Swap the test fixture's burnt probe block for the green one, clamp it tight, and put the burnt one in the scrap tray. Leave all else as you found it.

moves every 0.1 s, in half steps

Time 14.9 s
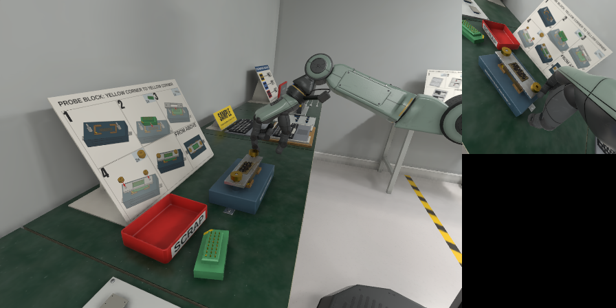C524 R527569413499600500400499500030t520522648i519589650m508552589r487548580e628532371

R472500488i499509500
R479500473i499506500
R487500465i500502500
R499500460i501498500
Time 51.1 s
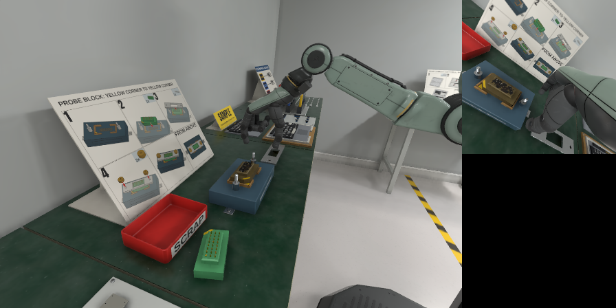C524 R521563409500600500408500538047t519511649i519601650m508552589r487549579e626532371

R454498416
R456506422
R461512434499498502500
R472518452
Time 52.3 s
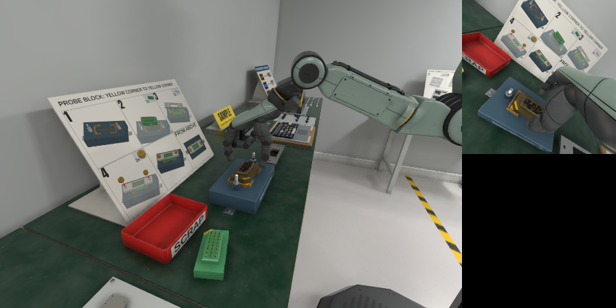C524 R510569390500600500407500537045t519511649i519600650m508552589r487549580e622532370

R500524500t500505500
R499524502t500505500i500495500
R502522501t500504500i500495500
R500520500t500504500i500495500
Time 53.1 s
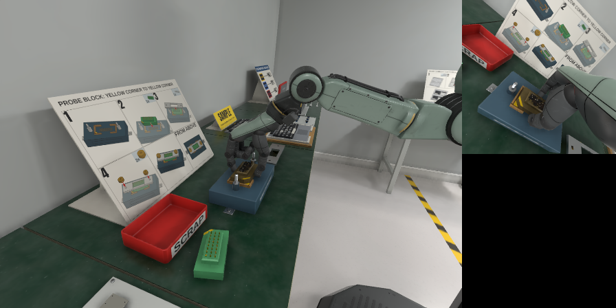C524 R510576391500600500407500537029t519522649i520588650m508552589r487549580e624532370

Rt500504500i500499500
Rt501506499i501493499m500500499r500500499
Rt501513498i502486497m500500497r500500496
Rt502518496i503480495m500500496
R500494500i502481496m500500496r500500496
R500478500t501519496i502480496m500500496r500500497
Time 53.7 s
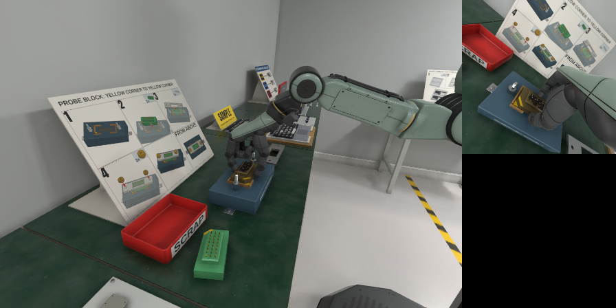C524 R510575391500600500407500537027t520524648i520587650m508552585r487549576e624532370

R500460500m500500496r500500497
R497446497500504500500m500500496r500500497
R492436493498506499500m500500496r500501497
R479442479500510500500
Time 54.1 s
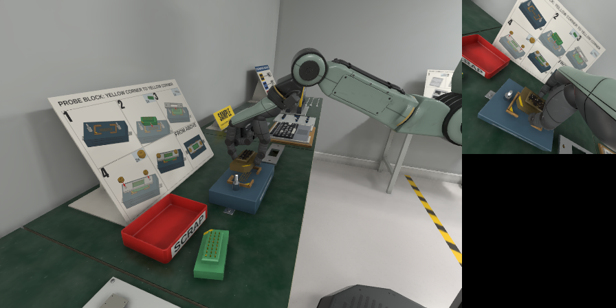C524 R509564390500600500408500540027t519524648i519587650m508552580r487549572e621532370

R465456463500514500500m500500497r500501497
R447472445501516498500
R432484432501518498500m500501498r500501498
R428498427500520500500
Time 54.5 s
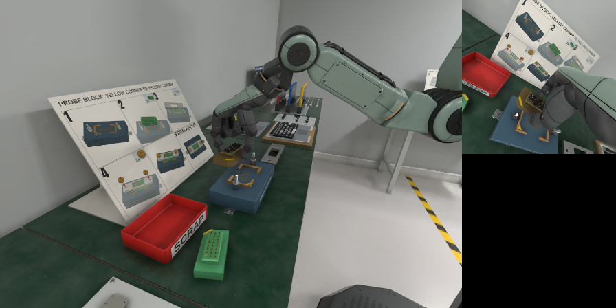C524 R499558379500600500414500551027t519524648i519587650m508552577r487550569e608529368

R428508425500520500500m500502499r500502499
R430516425500520500500
R430520427499520502500
R432526432499518502500
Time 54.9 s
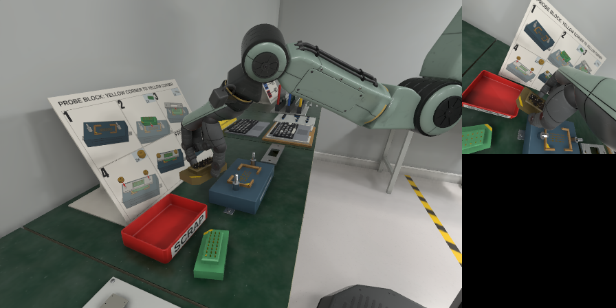C524 R483561363501600500423500564028t519524648i519587650m508554576r487552568e591524361

R438528436499518502500
R444532442499518502500
R451536448499516502500
R465538463499512502500
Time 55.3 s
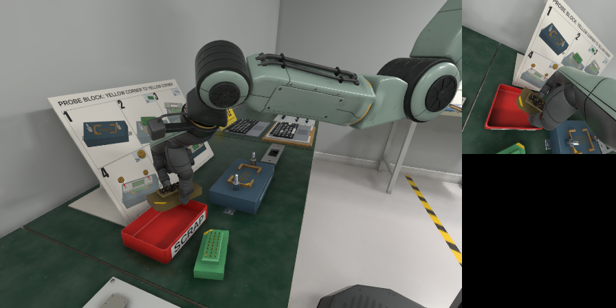C524 R470569350501600500432500574028t519524648i519587650m508554576r487552568e576514353

R481534480499508502500
R493522494
R498508499
hold
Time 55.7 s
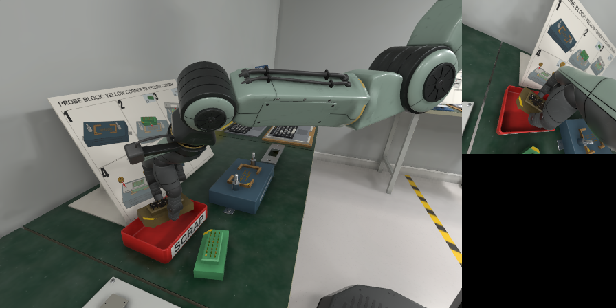C524 R467574347500600500435500576028t519524648i519587650m508554576r487552568e572511350

hold
R502512501
R502524501
R502530501
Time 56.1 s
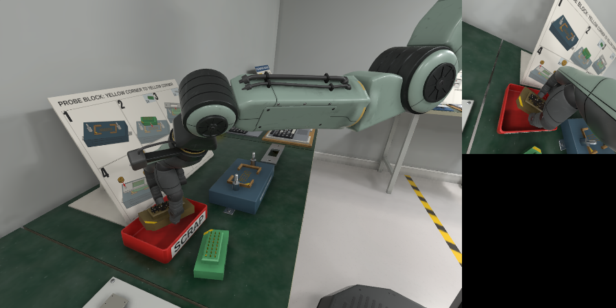C524 R467577347500600500435500576028t519524648i519587650m508554576r487552568e572511351

R500528500501500502500
R502526501
R502522501
R502518501
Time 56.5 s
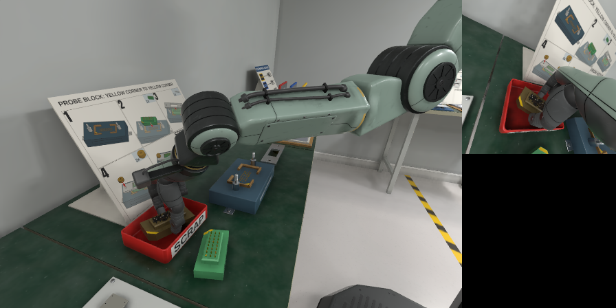C524 R467583347499600501435499576028t519524648i519587650m508554576r487552568e572511350

R500512500
R500506500
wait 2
Rt500510498i501490498
Rt500499500i500499500
R500498500i500501500
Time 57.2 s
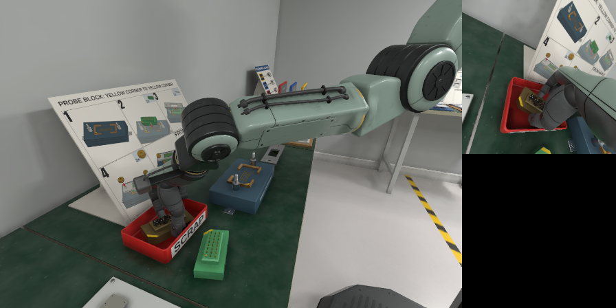C524 R467585347499600501435499576029t519523648i519587650m508554576r487552568e572511350

R500494500
R500482500t501500500i500501500
R500464500t500499500
R502452501t500496500i500505500m500500501r500500501
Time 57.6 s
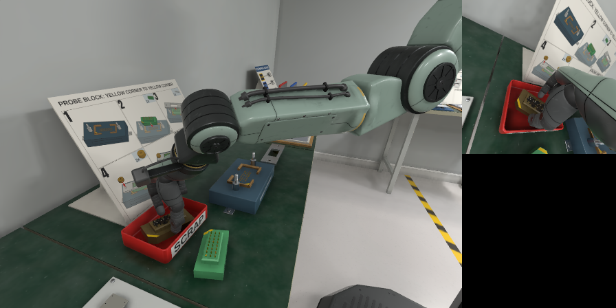C524 R467581347499600501435499576031t519522648i519589650m508554576r487552568e573511350

R504448499500496500500t500492500i500509500m500499506r500498505
R513454491500484500500t500490500i500511500m500500507r500497508
R523466484501474498500m500500507r500497508
R536480477501468498500m500500506r500499506
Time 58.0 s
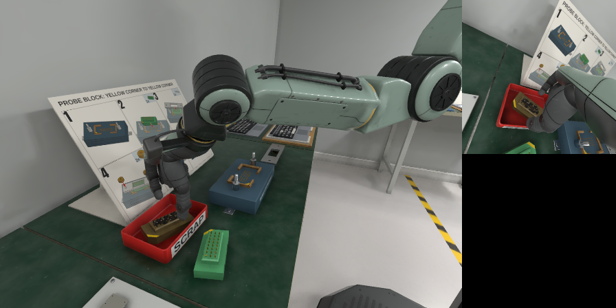C524 R470571345499600501427499568046t519512649i519600650m508554583r487549575e578516352

R543488473500466500500m500499505r500500504
R546496472500464500500m500499504
R546500470499464498500m500499503r500500501
R545506469499466498500
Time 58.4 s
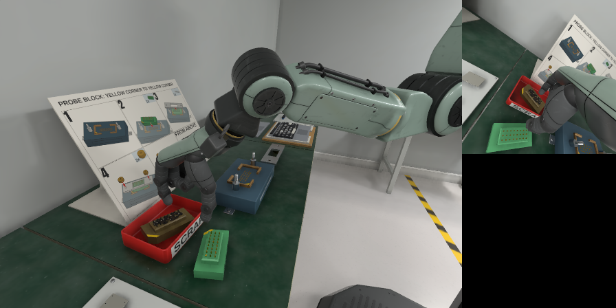C524 R480569339499600501411499546047t519510648i519601650m508553589r487549579e590523355

R544512471499466498500
R543518473498466499500t500501500
R541522475498466499500
R531530480499468498500
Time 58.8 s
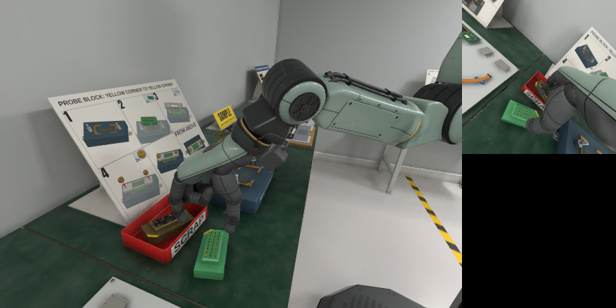C524 R489573332499600500402499522047t519511648i519601650m508552590r487549579e601527358

R521532485498474499500
R511522493500486500500
R502506499500496500500
hold
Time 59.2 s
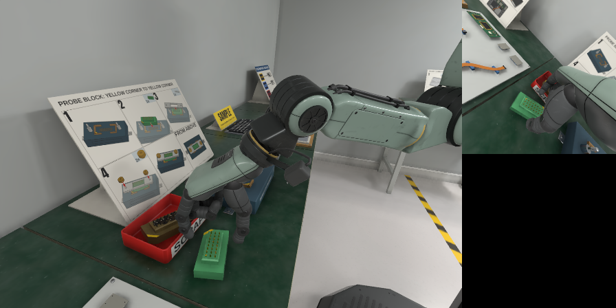C524 R492577330500600500400500509046t519511648i519601650m508552590r487549579e604528359

hold
R500512500t500503500i500499500
R500522500t500506500i500495500
R502526501
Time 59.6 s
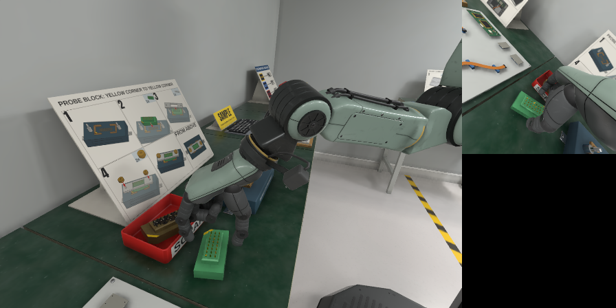C524 R492579330500600500400500510043t519514649i519599650m508552590r487549579e604528359

R501526502t500505500i500495500
R499524502t500504500i500495500
R500520500t500504500i500495500
R500516500t500504500i500495500
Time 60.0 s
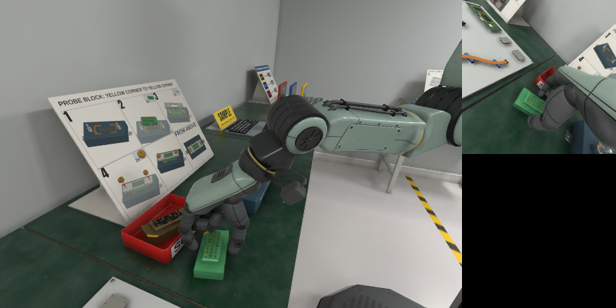C524 R492585330500600500400500510034t519519649i519593650m508552590r487549579e604528359

R500512500t500503500i500495500
R500506500t500503500i500494500
Rt500504500i500494500
Rt501500500i500498500
Rt501507499i501492498m500500498r500500499
Rt501514498i502485497m500499496r500500496
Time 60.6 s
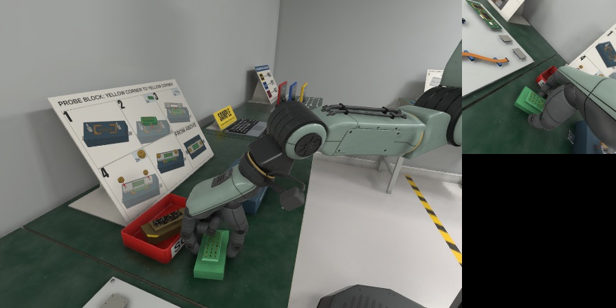C524 R492586330500600500400500510029t519522649i519588650m508552589r487549579e604528359

R502498501t501519497i503481496
R500496500m500500496r500500496
R500492500t502520496i503480496m500500496r500500497
R500488500498496499500m500500496r500500497
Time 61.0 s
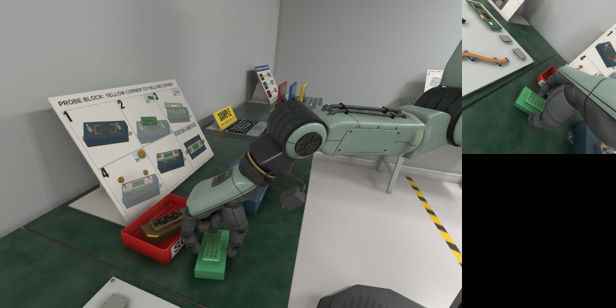C524 R492586330500600500400500510027t519523649i520586650m508552584r487549574e604528359

R500490500498476499500m500500496r500501497
R500496500500456500500
R500498500500446500500t501519496m500500496r500501497
R499496502500444500500
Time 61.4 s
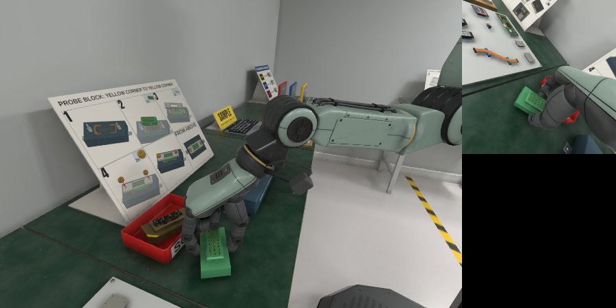C524 R492585330500600500402500482027t520523649i520587650m508552579r487550571e604528361

R499498502500446500500m500501497r500501497
R500500500498444499500
R500498500498444499500
R499498502498442501500m500501499r500501499
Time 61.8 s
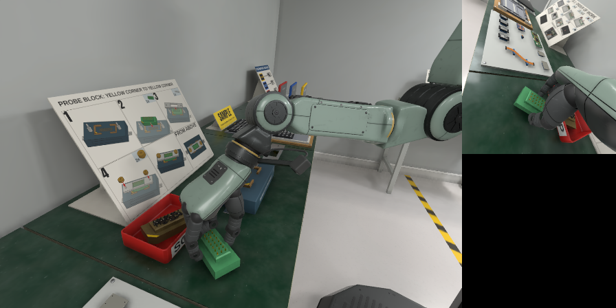C524 R492585330500600500418500443027t520524649i520587650m508553576r487551568e599527364

R498498501498440499500
R500498500500438500500
R500498500500434500500
R500498500499432498500
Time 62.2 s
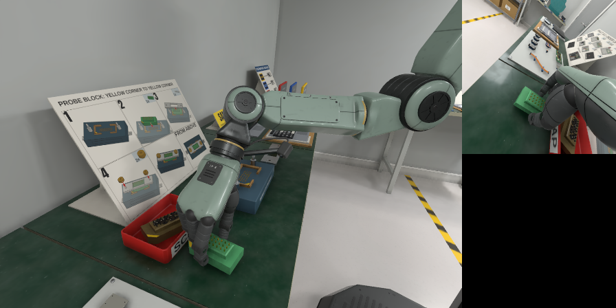C524 R492585330499600500454500411027t519524649i520587650m508554576r487552567e588522365

R500496500499432498500
R499498502501438498500
R500498500501450498500
R501498498501466498500
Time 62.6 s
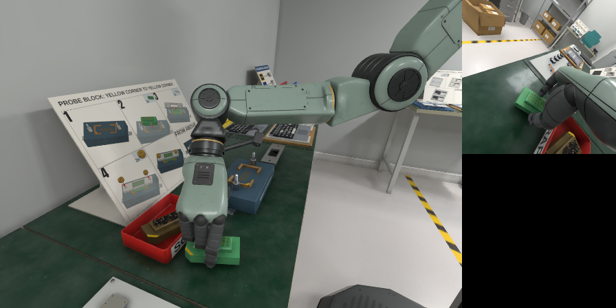C524 R492585330500600500498500400027t519524649i520587650m508554576r487552567e572513365

R502504499500484500500
R502508499
R502508501
hold
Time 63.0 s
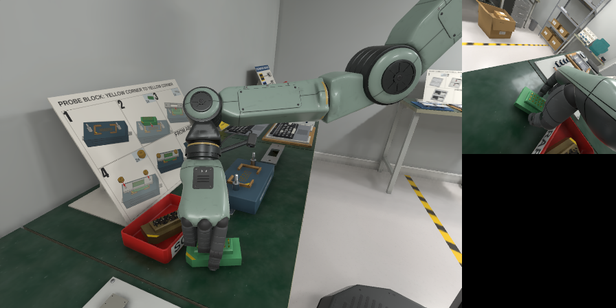C524 R492586330500600500506500400027t519524649i520587650m508554576r487552567e569511365

R500500500
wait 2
Rt501511498i501489498
Rt500501500i500499500
R500498500t500499500i500501500
R500494500
R502480501t500499500i500501500
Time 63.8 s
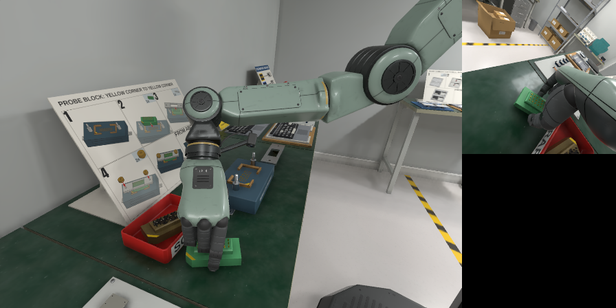C524 R492586330500600500505500400031t519521649i520588650m508554576r487552567e569511365

R502466501
R500462500t500496500i500504500
R500466500501506498500t500493500i500508500m500499506r500498505
R500480500501534498500t500491500i500511500m500499507r500498506
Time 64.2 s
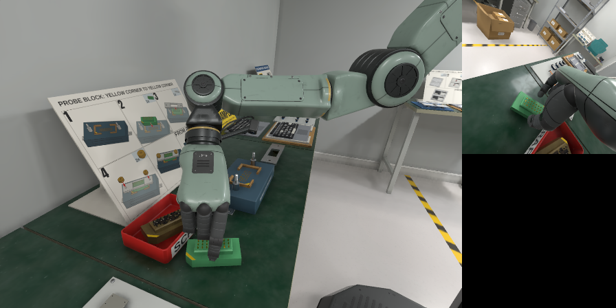C524 R492578330500600500503500400036t519518649i520592650m508553577r487551568e571512365

R500494500500564500500t500493500i500509500m500500507r500499506
R502502501500574500500m500500507r500499507
R502500501498574499500m500500507r500499506
R500500500499572502500r500499505
